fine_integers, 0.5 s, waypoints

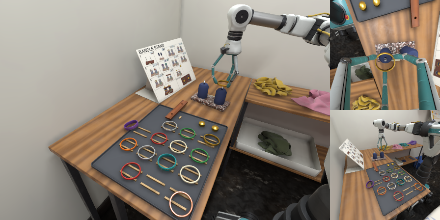R 408 -413 139, 0 0 -100, 73 -68 0, 60, tips 0 -36 199, 31 18 199, -32 18 199. Camera 270 389 485, 42 -71 -56, -85 -52 1
40762,-41287,13927,28811,12473,-16,5972,0,-3562,19890,3096,1794,19935,-3248,1848,19925

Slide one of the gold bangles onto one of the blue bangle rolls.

40898,-41244,9372,28803,12463,-14,4475,0,-2591,19717,1868,1041,19699,-1912,999,19626
